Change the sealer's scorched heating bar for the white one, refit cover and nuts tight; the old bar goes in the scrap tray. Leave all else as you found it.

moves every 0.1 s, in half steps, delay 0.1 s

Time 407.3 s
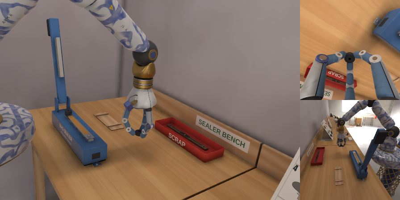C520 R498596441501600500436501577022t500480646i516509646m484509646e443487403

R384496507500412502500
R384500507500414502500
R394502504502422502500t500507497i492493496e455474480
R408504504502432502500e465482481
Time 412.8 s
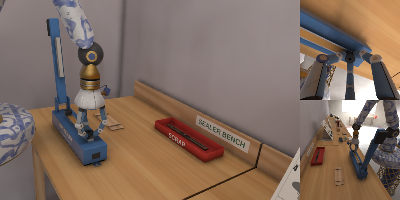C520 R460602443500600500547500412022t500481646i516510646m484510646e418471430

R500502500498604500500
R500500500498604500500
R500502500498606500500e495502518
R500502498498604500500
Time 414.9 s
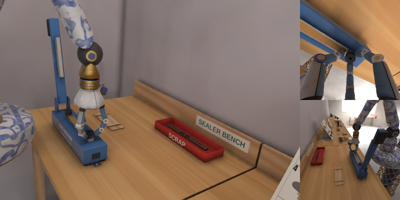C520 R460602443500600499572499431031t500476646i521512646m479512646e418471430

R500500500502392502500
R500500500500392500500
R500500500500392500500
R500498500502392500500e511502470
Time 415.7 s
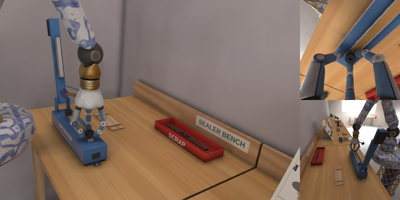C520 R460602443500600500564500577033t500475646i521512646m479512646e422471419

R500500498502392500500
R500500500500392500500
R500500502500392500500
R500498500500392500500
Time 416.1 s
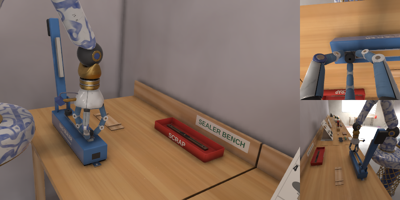C520 R460602443500600500487500599033t500475646i521512646m479512646e424472414

R500498500500392500500e513510463
R500500500502392500500
R500500500502392500500
R500500500500392500500
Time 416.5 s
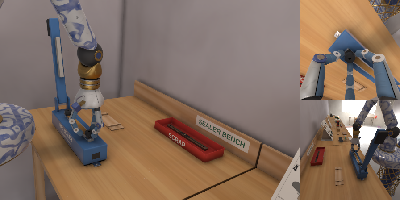C520 R460602443500600500419500558033t500475646i521512646m479512646e427474406

R500500500500394500500
R500502500500400500500
R500502500500438500500
R500500500500478500500
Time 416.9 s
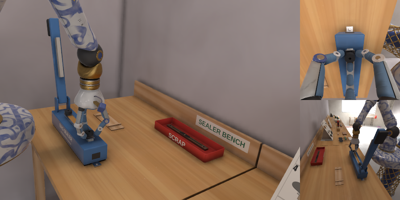C520 R460602443500600500401500487033t500475646i521512646m479512646e430477399

hold
hold
R500500500500504500500t500502500i498499500m502499500
R500502500t500504500i496498500m504498500
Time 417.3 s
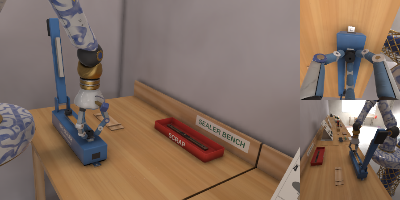C520 R460602443500600500401500483033t500475646i521512646m479512646e430478398

R500502500500504500500
R500500500500506500500t500504500i496498500m504498500
R500498500500508500500t500504500i496498500m504498500
R500500500500514500500t500504500i499499500m504497500
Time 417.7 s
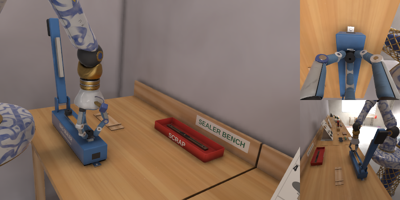C520 R460602443500600500401500488025t500479646i518511647m483510647e431478399

R500500500500550500500t500501499i497498498m503498498
R500500500500588500500t500504497i493496496m506495496
R500500500500604500500t500508496i489494494m510493494
R500500498500608500500i489495495
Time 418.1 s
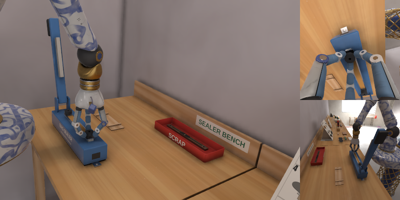C520 R460602443500600500406500533022t500480646i517509646m484510646e429476402

R500498498500608500500
R500498500498606500500m509493495
R500500500498606500500
R500498500500608500500
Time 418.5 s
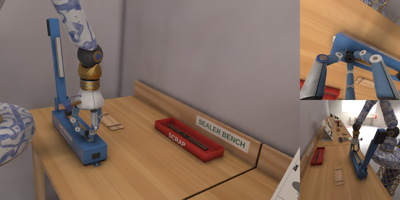C520 R460602443500600500459500591021t500481646i516510646m484510646e426473410

R500498498500608500500
R500500498500606500500
R500500500500608500500
R498498500498608500500e493498520
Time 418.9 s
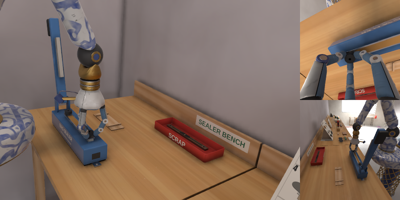C520 R460602443501600500528500596021t500481646i516510646m484510646e424472417

R500498500498606500500
R500500498500608500500
R498500500500608500500
R498500500500608500500
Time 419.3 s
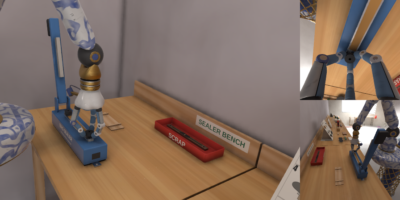C520 R460602443500600500593500536021t500481646i516510646m484510646e422471421

R500500500500606500500
R500498500498606500500
R500498500498608500500
R500500500500608498500
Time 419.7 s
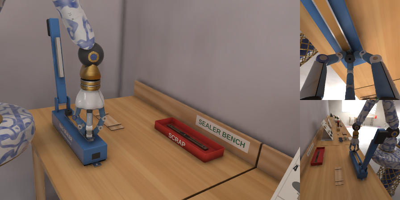C520 R460602443500600500594500466021t500481646i516510646m484510646e420471427

R500500500500608498500
R500500500498606500500
R500500500498606500500
R500500500500606500500
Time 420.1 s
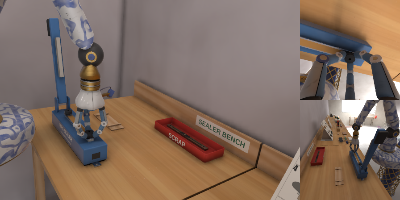C520 R460603443500600500531500405021t500481646i516510646m484510646e418471432

R500500500500608500500
R500500500498608500500
R500500500498606498500i492494496m509492495e493502520
R502500500498600498500
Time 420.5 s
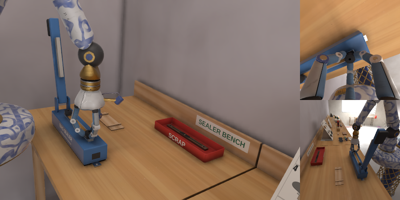C520 R460603443500600500452500412021t500481646i516510646m484510646e416472437

R502500500500562500500
R502500502500522500500
hold
hold
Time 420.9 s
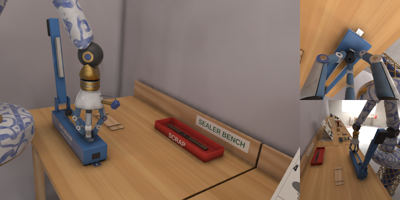C520 R460603443500600500422500437021t500481646i516510646m484510646e416472440

R502498500500496500500t500506497i494496497m507494496
R502498500500486500500t500502499i498498499m502498499
R502498500500450500500t500499500i501500500m499500500
R500498500500412500500i501500500m499501500
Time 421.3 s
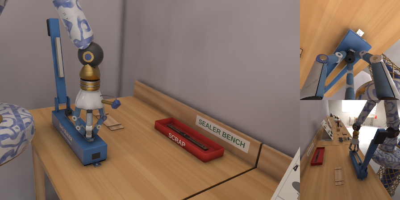C520 R460603443500600500425500434022t500481646i516510646m483510646e416472439

R500498500500394500500t500498500i502500500m499501500
R500498500500390500500t500497500i502500500m499502500
R500498500502390502500t500497500i502501500m498502500
R500498500502392502500t500498500i502501500
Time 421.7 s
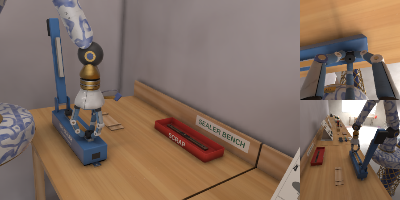C520 R460602443500600500498500400027t500478646i518511646m481511646e417471435

R500500500500392500500i502501500
R498500500500392500500t500499500i502501500m499500500
R500500500502392502500m499500500
R500500498502392502500
